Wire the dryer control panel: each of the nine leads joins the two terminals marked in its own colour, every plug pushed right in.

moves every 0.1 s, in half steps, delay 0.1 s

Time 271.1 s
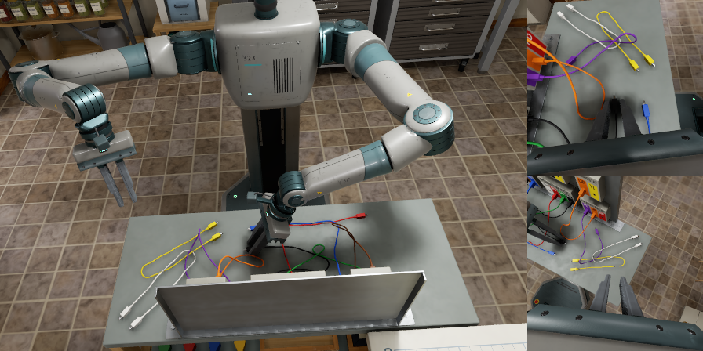C550 R404696398512595471407500463022e337655473 L478748391455589492481500598014e586657415

hold
hold
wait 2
L511480518
L523460534
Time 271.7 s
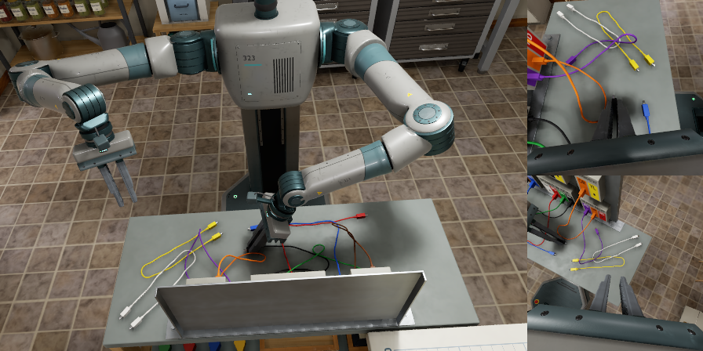C550 R404696398512595471407500463022e337655473 L478748391456589492481500598011e587657415

L535436544499494502500
L540424540499486502500
L538416514499474502500e539442523
L532418485500462500500e521438519
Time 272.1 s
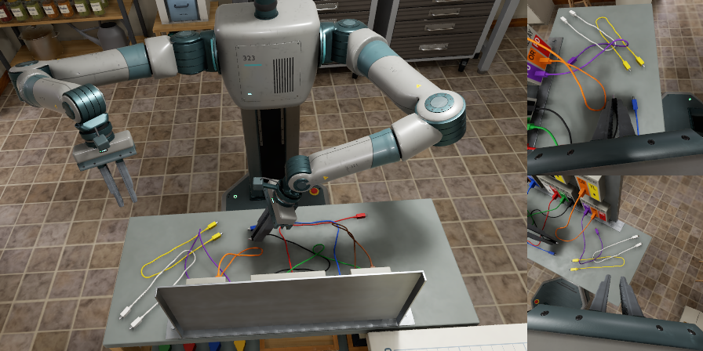C550 R404696398512595471407500463022e337655473 L484737398455589489476500597011e595648419

L525426460502456501500e510448514
L521436452499452502500e503456511
L522446450499452502500e498464508
L521454452497452501500e490466505
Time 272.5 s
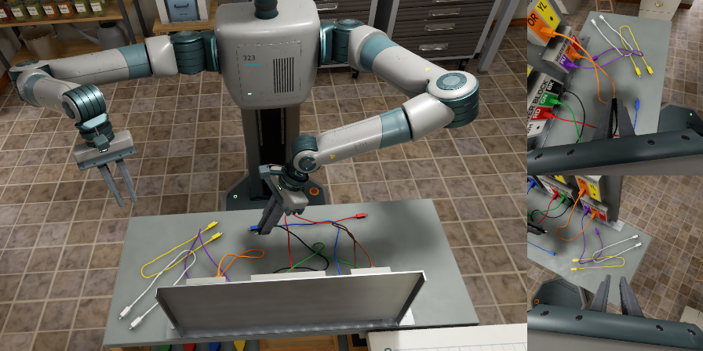C550 R404696398512595471407500463022e337655473 L488725391459588477451500587011e596639421

L518462455497452501500
L515468457497452501500
L514474460497452501500
L514474462497454501500
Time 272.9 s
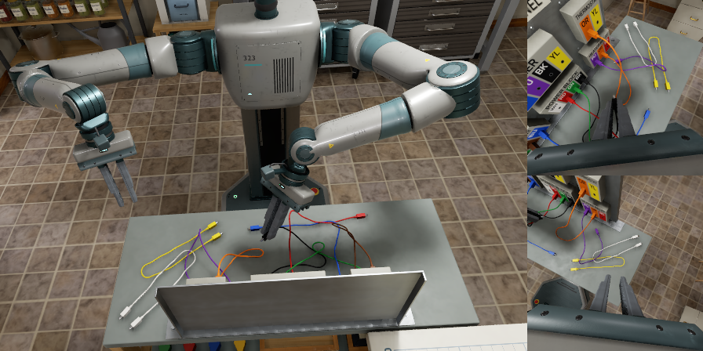C550 R404696398512595471407500463022e337655473 L491718383467588466428500569011e593635422

L515476465497454501500
L514476467497452501500
L514476467497452501500e460478494
L515474465498452499500
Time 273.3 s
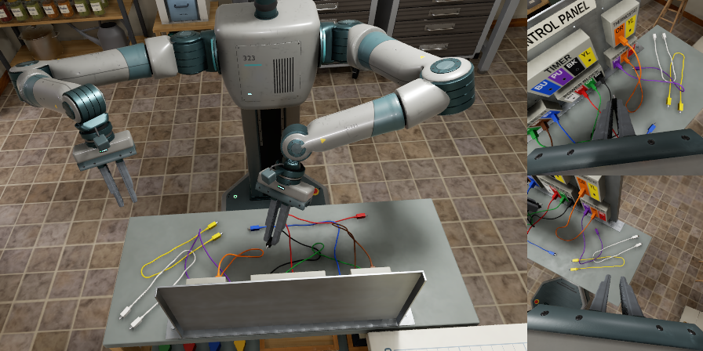C550 R404696398512595471407500463022e337655473 L493714376478587457411500546011e588632421

L514474462498452499500
L513478458498452499500
L513480450497454501500
L514484440497456501500
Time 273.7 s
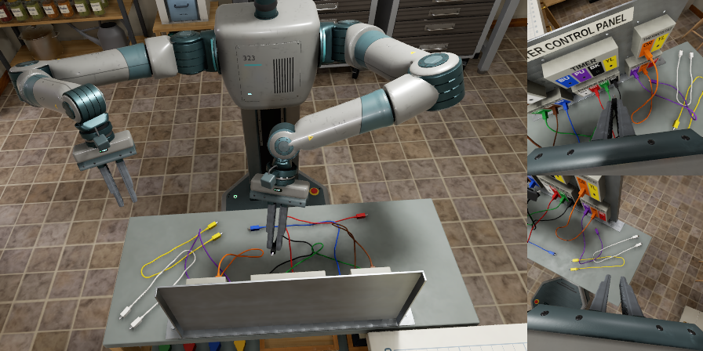C550 R404696398512595471407500463022e337655473 L495710369491587452402500518011e581629420

L512492435498466499500e454504488
L507498435498476499500e458510487
L505500456498486499500e471510491
L503500478e487510494
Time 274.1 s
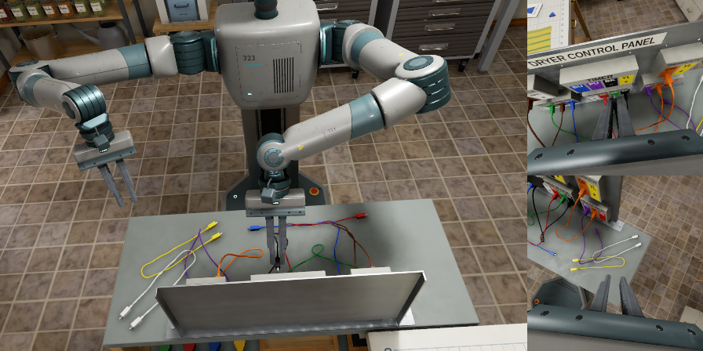C550 R404696398512595471407500463022e337655473 L497709357501587450400500498011e574630418

Le494504498
hold
hold
hold
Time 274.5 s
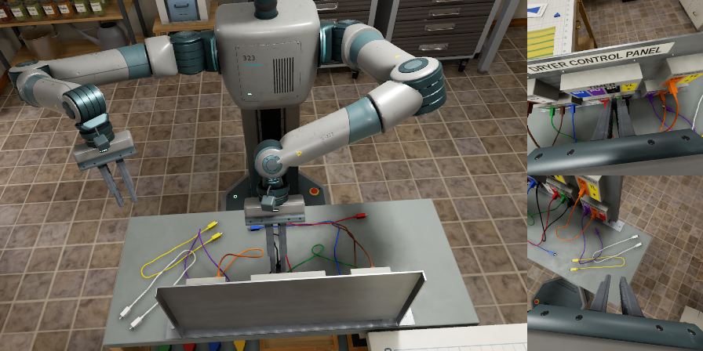C550 R404696398512595471407500463022e337655473 L497710356502587450400500497011e573630418

hold
L503498497
L503498490
L505498485
L503498482
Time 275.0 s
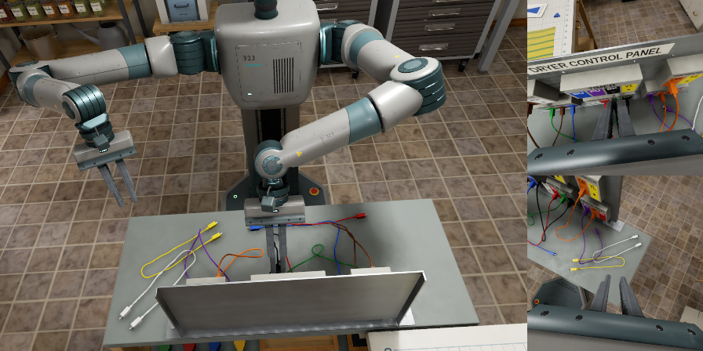C550 R404696398512595471407500463022e337655473 L497710355502587450400500497011e573630418

L502498480
L503496476
L503496470
L505498464
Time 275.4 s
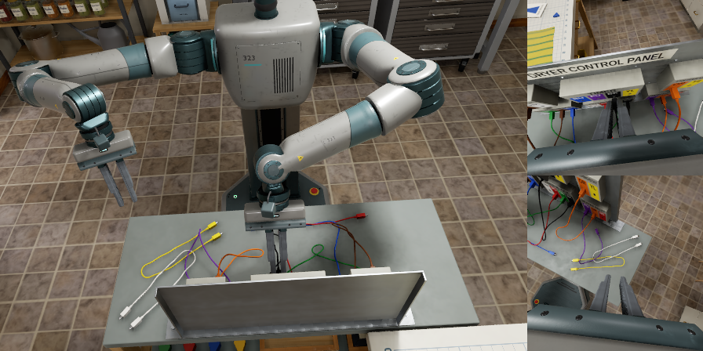C550 R404696398512595471407500463022e337655473 L497710352502587451400501497011e572632417

L504498466
L504498474
L504498489
L503498503491500501500
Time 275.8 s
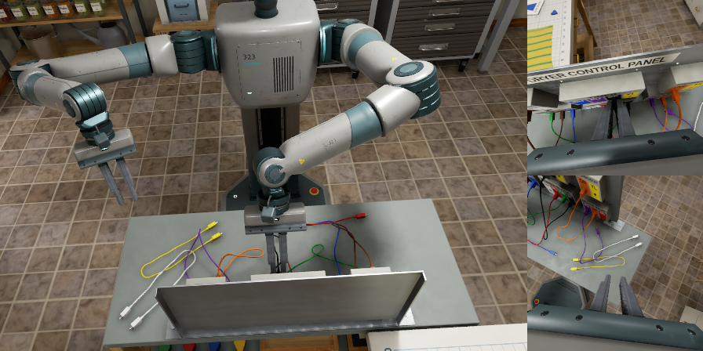C550 R404696399512595471407500463022e337655473 L497710351502588453400501497011e572633417

L502498507
hold
hold
hold
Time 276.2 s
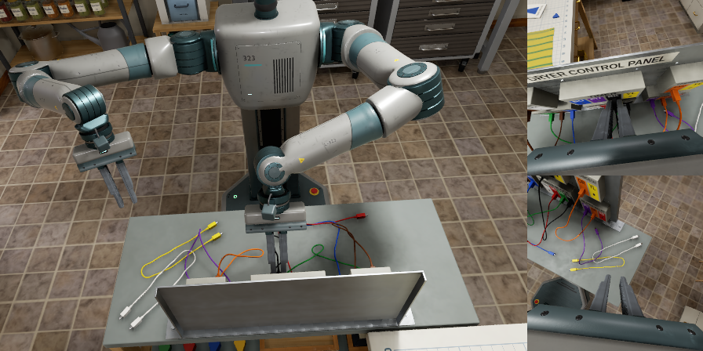C550 R404696397512595471407500463022e337655473 L497710351502587450400500497011e573632417

hold
hold
hold
L503498505500500500511
hold
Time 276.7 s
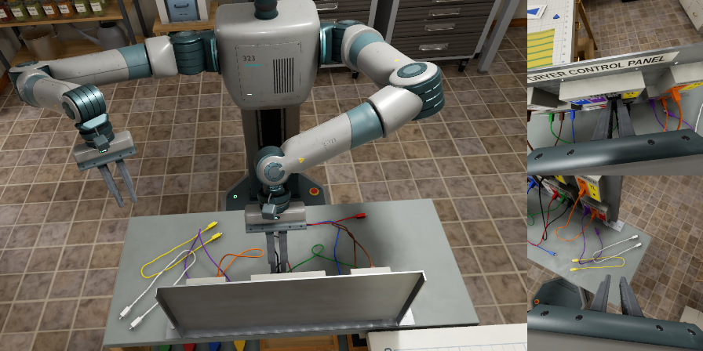C550 R404696398512595471407500463022e337655473 L497710351502587450400500497011e573632417

hold
hold
R508502502500494500500 L504486508
R516508503498484499500 L508468521e508476509
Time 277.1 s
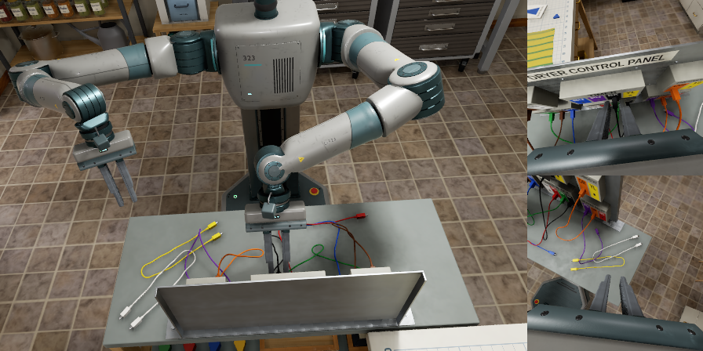C550 R404696398512595471407500463022e337655473 L497710351502587450400500497022e573631417

R528516504496472499500 L524450539502502501500e530460520
R536522507495462496500 L547440556502504501500
R542524507495458496500 L574446567504508501500
R546526506493456496500 L598460568506510500500
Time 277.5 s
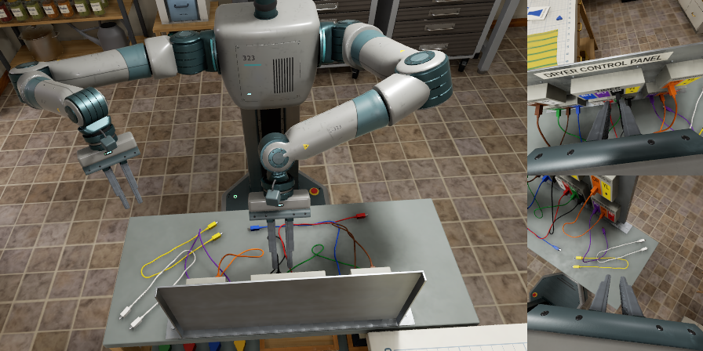C550 R409699398518594472415500448022e337656474 L502702358501587451400500498022e582624422

R549526505493454496500 L614476564508512500500
R547528504494454494500 L621486562509512499500e623498555
R546526506495454494500 L622492561509512499500e622502561
R544528507495456494500 L622496561509512499500e618508566
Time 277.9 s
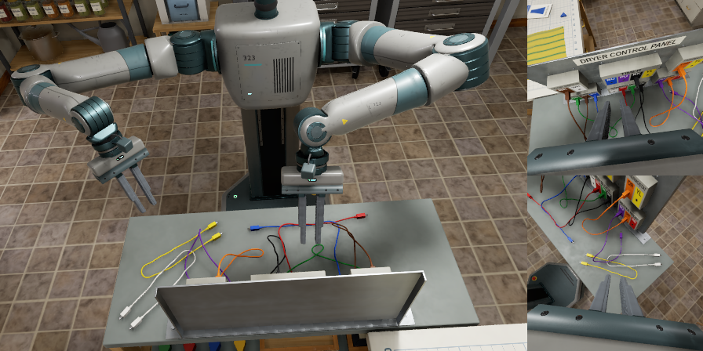C550 R417704399528593475433500426022e337659472 L521697369497589454400500506022e604623432

R544526507495456494500 L622496561509512499500e618516572
R546528506496454492500 L624498559509512499500e614520579
R549526505496454492500 L624498559509510499500
R546528506496454492500 L624496559509510499500
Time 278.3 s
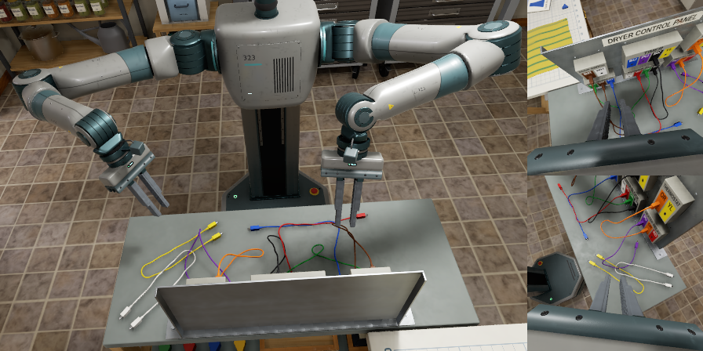C550 R424710399538591482456500410022e338661469 L542697379494591458401500513022e625626446

R546526506496456492500 L622496559509512499500
R544526507498456493500 L622496559509512499500e591536597
R546526506498454493500 L622498559507512498500e584536601
R544526505500454494500 L622498559507512498500
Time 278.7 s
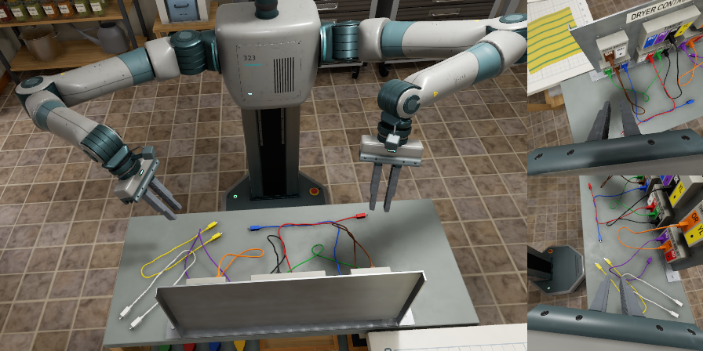C550 R432715400545589492482500402022e341664463 L564696389492593463402499520022e642632463

R546528506500454494500 L622498559507512498500
R544528505500456492500e530514451 L620496558509512497500
R544528505500456492500 L611496553508510496500
R544528505500456492500 L597496547507508498500
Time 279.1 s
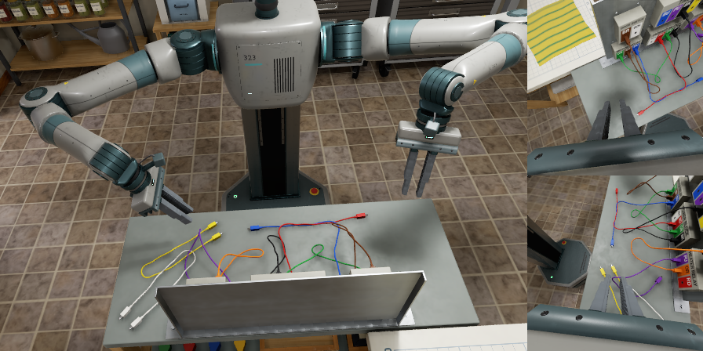C550 R440720401550587506510501400022e346667455 L586696399490594468404500528022e654641482

R542530507500454494500 L569496534505506497500
R540530506502454494500 L538498520
R536532505502456492500
R530534503502456492500
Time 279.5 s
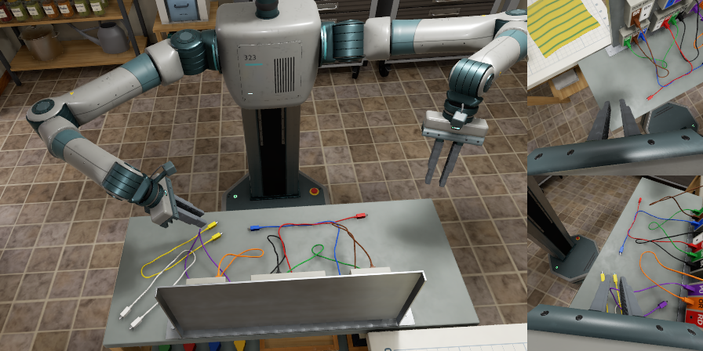C550 R448725401550584520537500407022e354671445 L597696404490595471405500531022e657645489

R524534503502460494500
R518528503501466496500 L497498501500500500500
R510520503503476497500
R503512503
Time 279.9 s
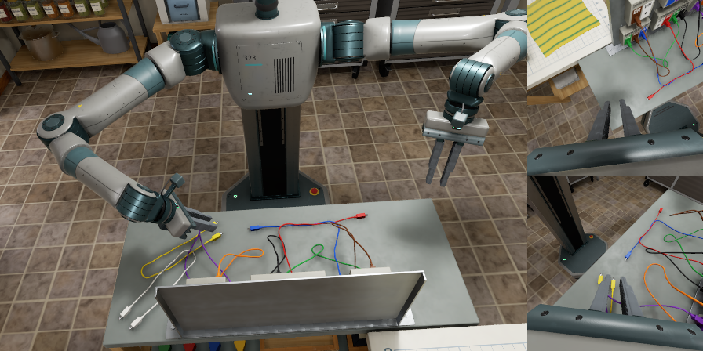C550 R452731402546582533558500418022e360676438 L597696404490595471405500531022e657645489

R499504502
hold
hold
hold
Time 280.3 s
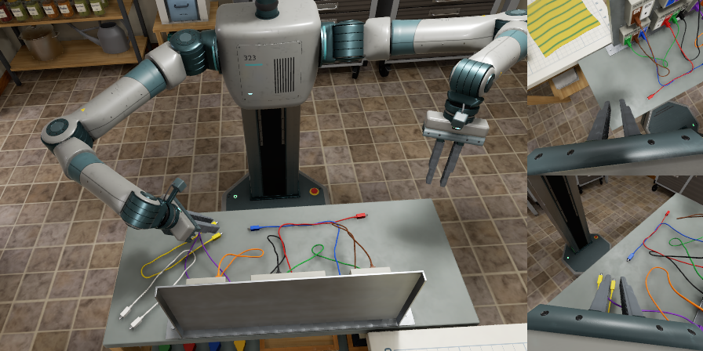C550 R453732402546582535561501420022e361676438 L597696404490595471405500531022e657645489

hold
hold
R497498501
hold
R497498503
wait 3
R499516504498500499500 L497498501
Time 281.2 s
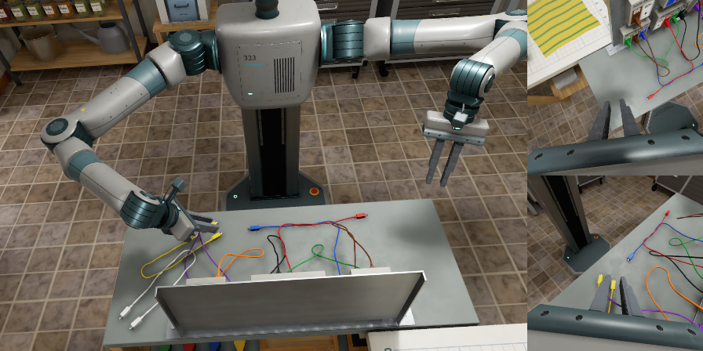C550 R452732402546582535561501420022e361676438 L597696404490595471405500531022e657645489

R498534506e503508499
R498550506e502514501
R499554504e504520499
R499550502
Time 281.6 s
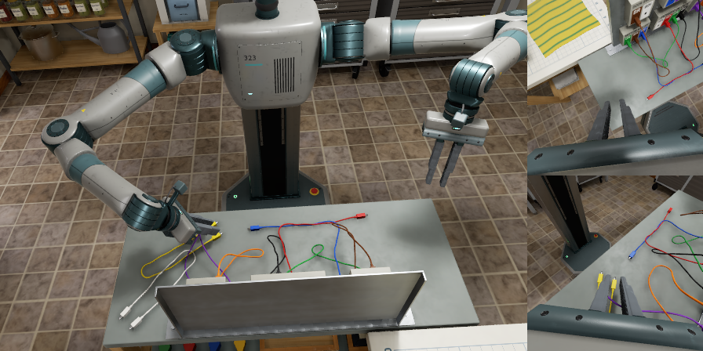C550 R452737402546582535561500420022e361677439 L597696404490595471405500531022e657645488

R499544502
R499534502
R499526502
R499514502
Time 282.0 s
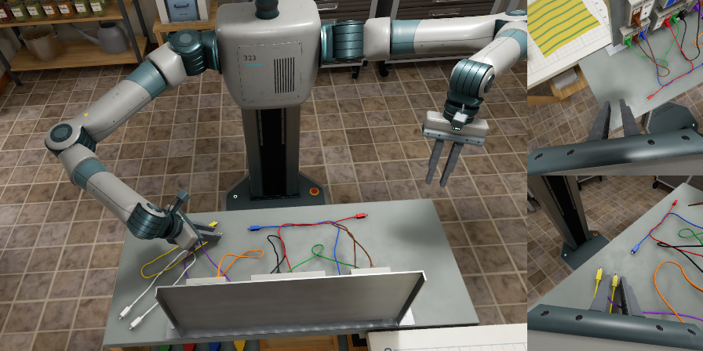C550 R452746402546582535561500420022e361682439 L597696404490595471405500531022e657645488

hold
R499500502
R499500502499500502478
hold
